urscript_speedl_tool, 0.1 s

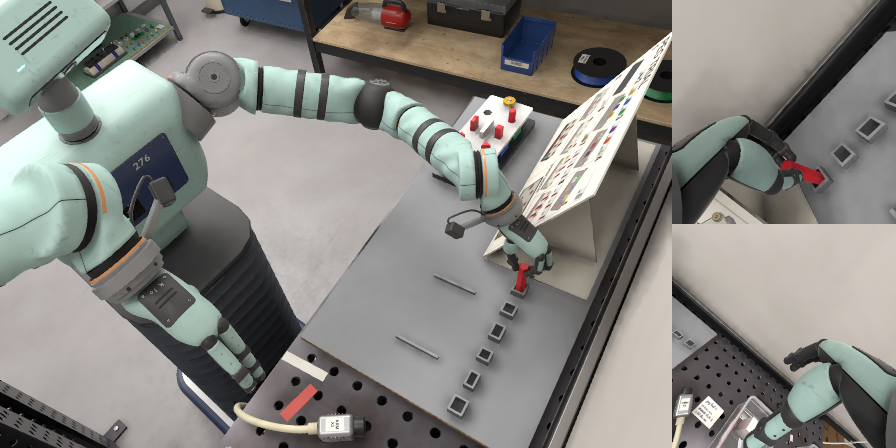R -201 464 223, 0 100 0, 76 0 -65, 81, tips 13 -10 103, 18 89 104, 3 89 105. L 185 775 476, 0 100 0, -82 0 57, 10, tips 13 -28 105, 18 -49 105, 3 -51 106. Base. Camera 866, -14 78 62, 98 18 0

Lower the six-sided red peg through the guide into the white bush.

speedl(in_tool([0.000, 0.000, 0.000, 0.00, 0.00, 0.00]), a=5) # right
rq_move(0) # right
set_thumb([0.000, 0.000, 0.000]) # right
set_index([0.000, 0.000, 0.000]) # right
set_middle([0.000, 0.000, 0.000]) # right
speedl(in_tool([-0.007, 0.000, -0.066, 0.00, 0.00, 0.00]), a=5) # left
rq_move(255) # left
set_thumb([0.000, 0.000, 0.000]) # left
set_index([0.000, 0.000, 0.000]) # left
set_middle([0.000, 0.000, 0.000]) # left
set_base([0.000, 0.000, 0.00])
